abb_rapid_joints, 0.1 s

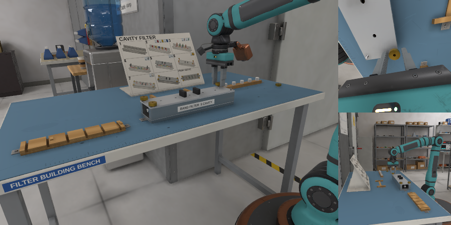R joints -29 -12 119 0 74 96, 460 222 75, -1 0 -100, 92 39 -1, 36. Camera -412 554 295, 93 -13 -36, -15 -99 -4
MoveAbsJ [-29.0,-12.3,118.7,0.2,73.9,95.7], vmax, fine, tool0;
g_MoveTo 35.9;

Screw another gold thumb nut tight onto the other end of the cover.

MoveAbsJ [-29.1,-12.4,118.8,0.0,73.6,64.8], vmax, fine, tool0;
